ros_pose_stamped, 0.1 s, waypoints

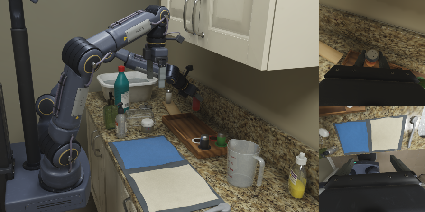R 413 -168 379, 0 0 -100, 0 -100 0, 110. L 755 155 169, 74 20 -65, 26 -96 0, 37. Base. Camera 3 -1282 717, 34 88 -35, 94 -35 2
right_pose: {position: {x: 0.4130, y: -0.1679, z: 0.3792}, orientation: {x: 1.000, y: 0.000, z: -0.001, w: 0.000}}
right_gripper: {position: 0.1100}
left_pose: {position: {x: 0.7550, y: 0.1545, z: 0.1686}, orientation: {x: -0.899, y: -0.120, z: -0.417, w: 0.058}}
left_gripper: {position: 0.0366}
base: {forward: 0.0000, left: 0.0000, turn_left: 0.000}

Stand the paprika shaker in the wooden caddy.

right_pose: {position: {x: 0.4131, y: -0.1674, z: 0.3793}, orientation: {x: 1.000, y: 0.000, z: -0.001, w: 0.000}}
left_pose: {position: {x: 0.7523, y: 0.0535, z: 0.1581}, orientation: {x: -0.903, y: -0.083, z: -0.420, w: 0.039}}
left_gripper: {position: 0.0270}
base: {forward: 0.0004, left: -0.0005, turn_left: 0.001}
